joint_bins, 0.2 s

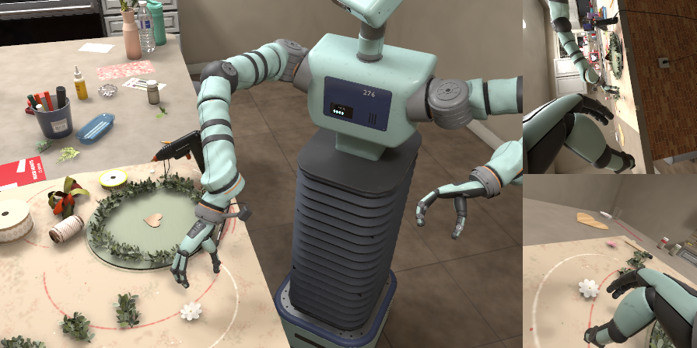R joints 108 33 -113 61 -113 49 -92, 717 -91 49, 17 30 -94, 89 -47 1, 58, tips 13 4 105, 18 75 105, 3 75 105. L joints 71 119 -73 133 -21 11 61, 449 310 156, 76 1 -65, -16 97 -18, 56, tips 12 -5 105, 18 -73 105, 4 -73 105. Torso joints 233. Camera 1257 348 823, -70 -39 -60, -49 87 1

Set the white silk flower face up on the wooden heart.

128 128 128 128 128 128 128 185 128 128 128 128 128 128 128 128 128 128 128 128 128 128 128 128 178 128 128 128 128 128 128 128 128 128 128
